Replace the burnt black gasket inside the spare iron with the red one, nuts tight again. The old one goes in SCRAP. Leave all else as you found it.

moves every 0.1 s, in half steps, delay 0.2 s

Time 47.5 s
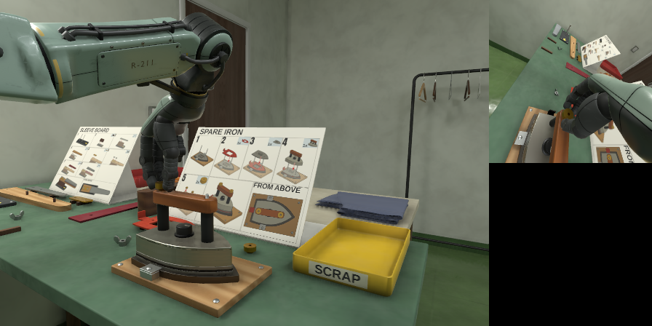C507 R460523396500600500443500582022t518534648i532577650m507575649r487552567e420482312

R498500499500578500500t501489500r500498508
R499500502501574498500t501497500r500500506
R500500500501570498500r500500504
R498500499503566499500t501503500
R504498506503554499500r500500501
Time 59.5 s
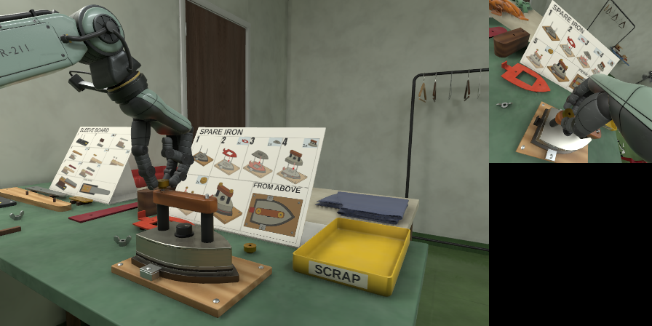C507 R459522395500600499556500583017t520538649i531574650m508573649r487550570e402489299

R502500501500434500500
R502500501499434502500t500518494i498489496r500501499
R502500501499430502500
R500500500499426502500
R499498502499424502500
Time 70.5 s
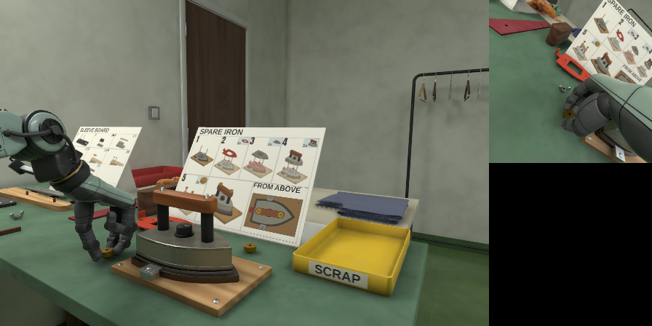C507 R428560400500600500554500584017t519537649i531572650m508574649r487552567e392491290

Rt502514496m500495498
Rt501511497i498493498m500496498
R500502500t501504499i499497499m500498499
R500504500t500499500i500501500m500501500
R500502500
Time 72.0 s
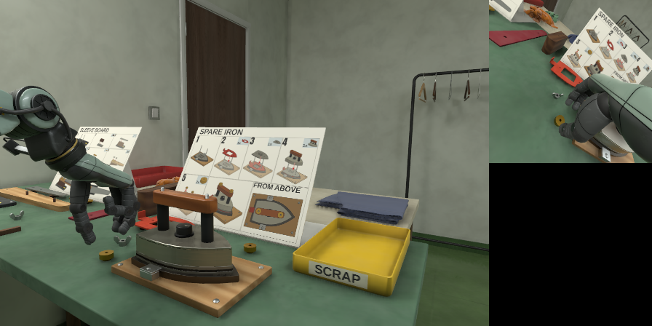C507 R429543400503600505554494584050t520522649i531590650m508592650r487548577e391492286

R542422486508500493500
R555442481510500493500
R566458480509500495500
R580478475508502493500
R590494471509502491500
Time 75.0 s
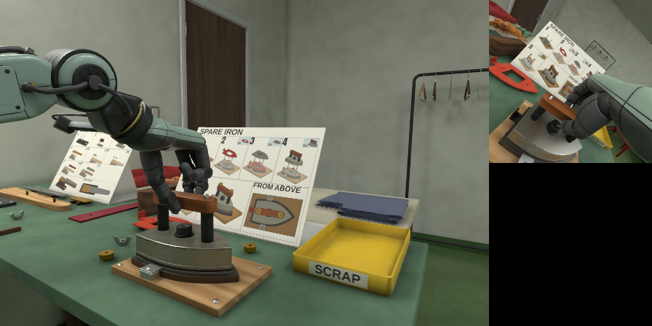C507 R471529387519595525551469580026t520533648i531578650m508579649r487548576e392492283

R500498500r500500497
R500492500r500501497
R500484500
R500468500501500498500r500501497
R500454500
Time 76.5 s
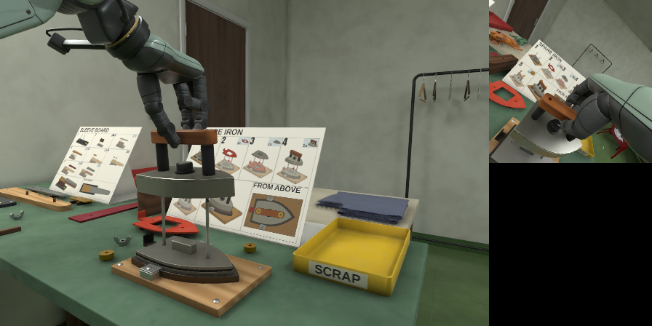C507 R471496387519595525551469580025t519532649i531576650m508577649r487551567e399491290

R534460454
R545472439
R553488427
R556502420
R559514419
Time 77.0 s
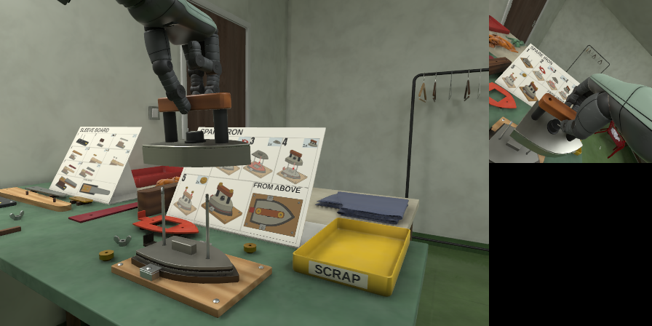C507 R481485375519595525551469580025t519532649i531576650m508577649r487551567e404490290

R558520421
R555528422
R554538426
R552550429
R547558436
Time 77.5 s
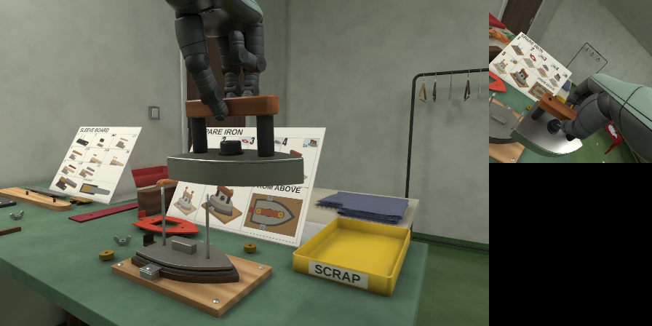C507 R497491353519595525551469580025t519532649i531576650m508577649r487551567e406490286

R538570445
R532580453
R525586465
R516592474
R509592484
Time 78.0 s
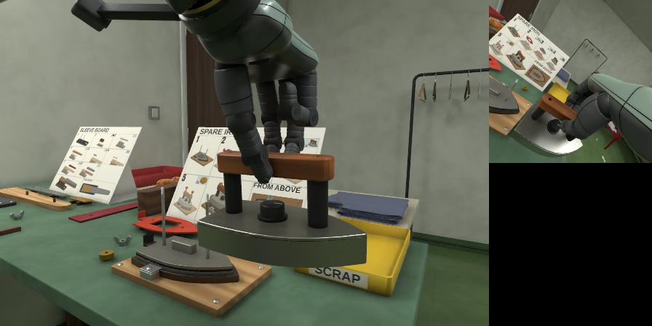C507 R509511337519595525551469580025t519532649i531576650m508577649r487551567e405491282

R504586491
R499568497
R497548501
R497532501
R498522499
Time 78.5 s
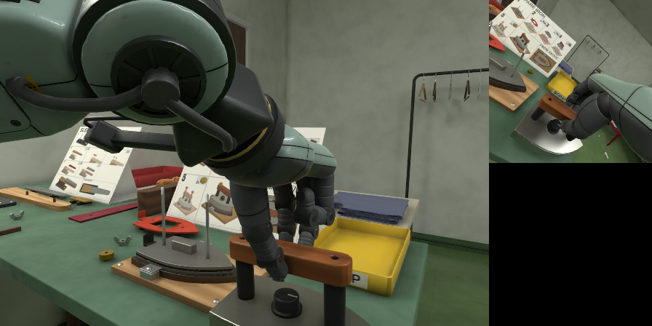C507 R511534334519595525551469580025t519532649i531576650m508577649r487551567e403491282

R500508500
hold
hold
R500506500t502513497i499493498m500495498
Rt501500500i500499500m500499500
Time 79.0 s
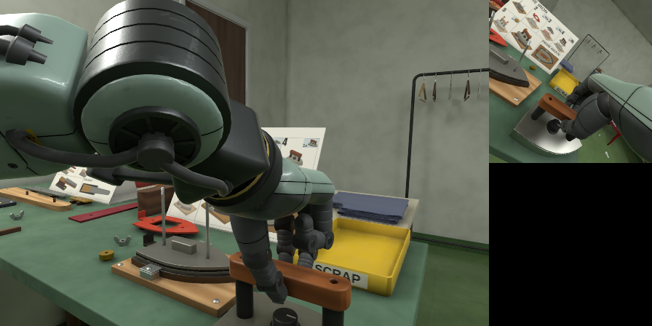C507 R511538334519595524551469580025t519533649i531576650m508578649r487551567e403491282

R498504499t500499500i499500500m499500500
R498502499t500499500i500500499m500500499
Rt500499500
R498496499t500499500i500500499m500501500
R498480499t500495500i500504500m500504500r500500501
R499464502t500495500i499508500m500506500r500498506
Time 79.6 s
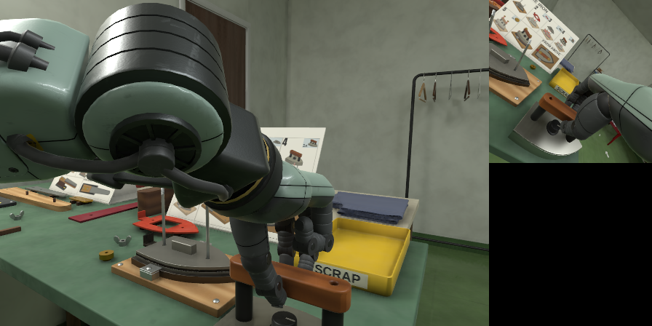C507 R511538334519595524551469580030t519530649i532579650m508580649r487551567e403491282

R498458505499500502500t500497500
R492458514497500503500t500501500i500502500m500501500r500499506
R479458532494500504500i500499500r500499507
R464460550493500506500r500499506
R452466566492500507500
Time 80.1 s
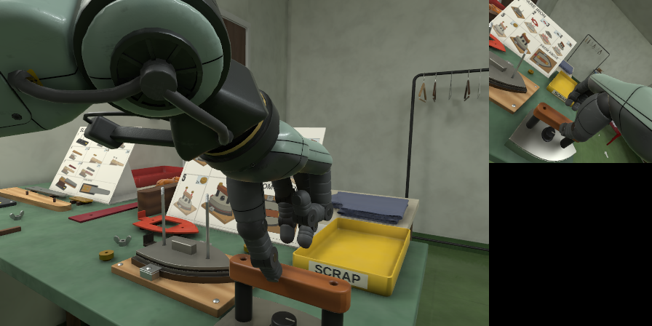C507 R509528336518596523551471581040t519527649i531586650m508585650r487549574e403491282

R445474576492500507500r500500502
R444482580492500507500
R443486582492498507500
R442488584492498507500
R443492582492500507500
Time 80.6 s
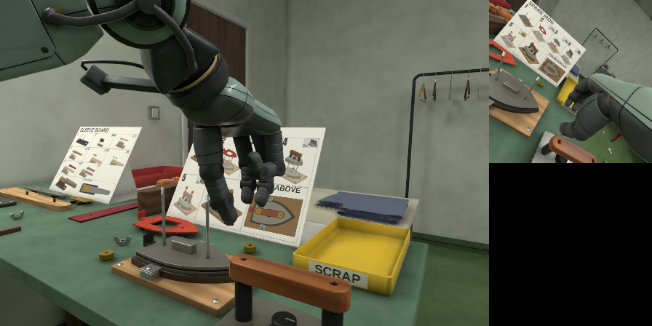C507 R495521356512598514553482583038t519527649i531585650m508585650r487548580e400491285

R441496581492500507500
R441500581491498509500
R445508578492498507500
R450516572492500507500
R462524555493500506500
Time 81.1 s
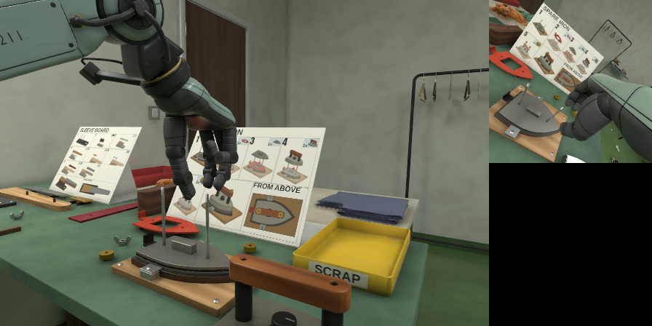C507 R478520378505600505554493584038t519527649i531585650m508585650r487548580e402490293

R474530537496500505500
R486534520
R495536506499500502500
R498538499
R501538498
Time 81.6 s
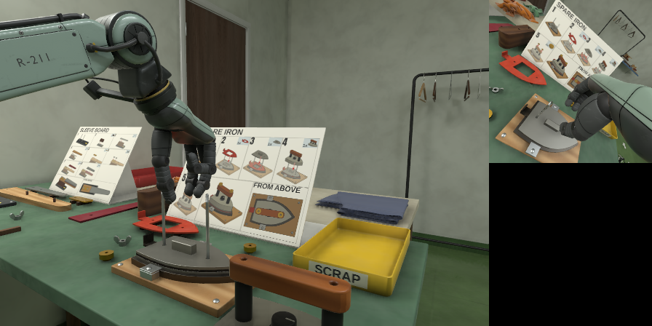C507 R470528389500600500554500584038t519527649i531585650m508585650r487548580e403490297

R500538500
R500536500
R500534500
R500532500
R500520500
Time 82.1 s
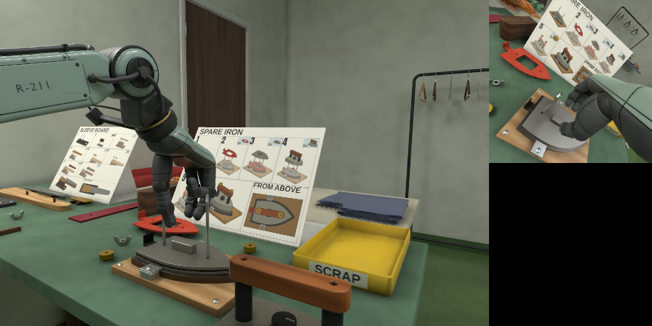C507 R470539389500600499554500584038t519527649i531585650m508585650r487548580e402490296

R500508500
hold
hold
hold
R500514500t500504500i500497500m500497500
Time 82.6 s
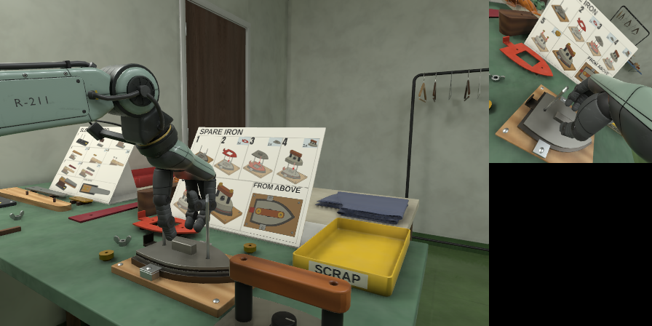C507 R470542389500600500554500584038t519527649i531585650m508585650r487548580e402490296

R498530499502498501500t500505500i500495500m500496500
R498534499t500505500i500495500m500496500
R501528498t500505500i500495500m500496500
R501516498501500498500t500504500i500495500m500496500
R498506499t500504500i500495500m500496500
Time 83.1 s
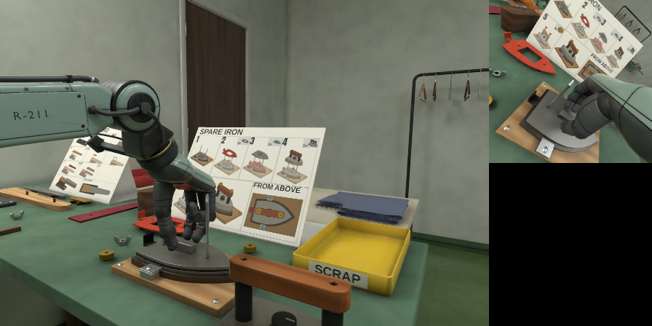C507 R470549389500600500553500585027t520533649i531579650m508580650r487548580e402490295

Rt500504500i500495500m500496500
Rt500505500i500495500m500496500
Rt500505500i500495500m500496500
Rt500505500i500495500m500496500
Rt500500499i500500499m500496501
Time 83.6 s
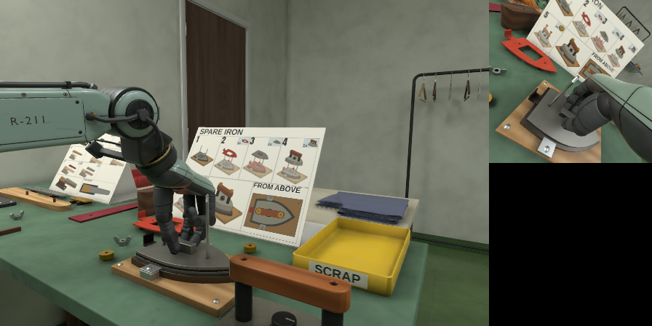C507 R470550389500600501553499585015t520539649i531572650m508574650r487548580e402490295

Rt500500499i500500499m500495500
Rt500508498i499495499m500498499r500500499
Rt501518495i498490498m500495496r500500497
Rt503527491i498487496m500491494r500500496
Rt503527490i498486495m499489494
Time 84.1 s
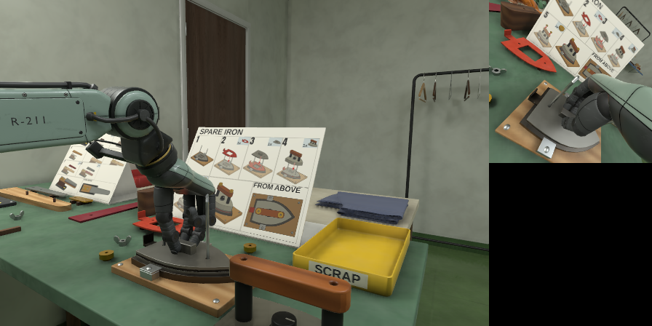C507 R470550389500600501553499585012t519540649i531571650m508571650r487549579e402490295

Rr500500497
Ri497486495r500500497
R502494501r500500497
R502484501r500501497
R502468501r500501497
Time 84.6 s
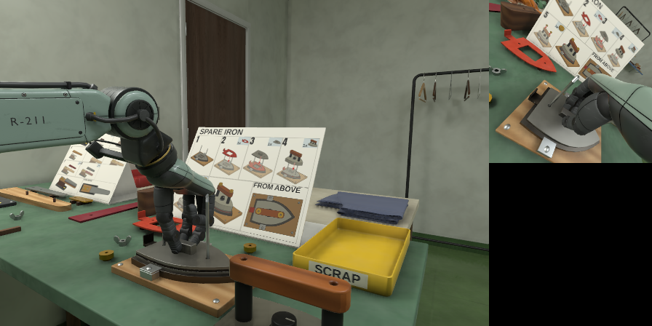C507 R470550389500600501553499585010t519541648i531570650m507571649r487549573e402490295

R500456500
R500442500r500501497
R500434500
R500432500
R500432500t503525491r500501498
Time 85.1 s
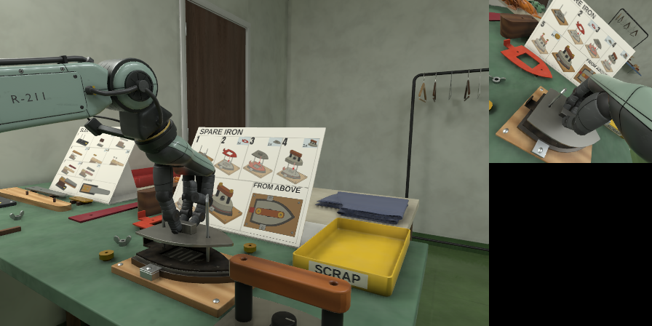C507 R470537389501600501553499585010t519541648i531570650m507571649r487550569e402490295

R502432501
R502432501
R503430499
R508430497
R519438491
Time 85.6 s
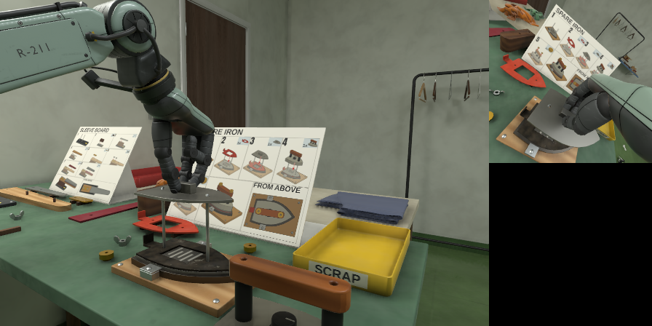C507 R470518389501600501553499585010t519541649i531570650m507571649r487551567e405489298

R533450484
R550468477
R567484469
R580502464
R587518458
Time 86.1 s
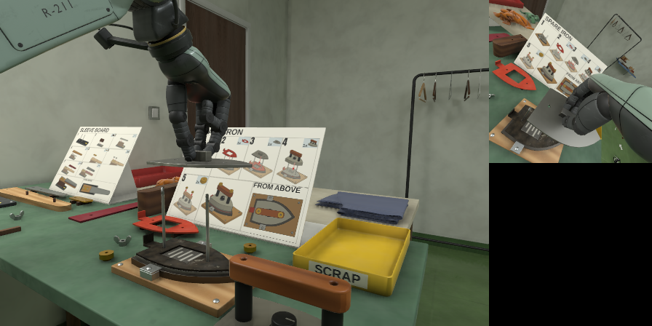C507 R481507384500600501553499585010t519541649i531570650m507571649r487551567e412487302

R590530457498502499500
R588536457i497485494m500490496
R584544459
R578554463
R570564466
